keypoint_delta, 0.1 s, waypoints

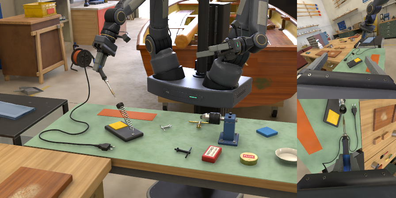R -211 373 1354, -33 84 -43, -35 -53 -77, 18. L 210 308 1321, -95 7 -30, -25 38 89, 110. Camera 596, -1 35 94, 100 2 0

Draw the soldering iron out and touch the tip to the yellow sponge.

R500559499494491488506510516 L500500501499500499499500499
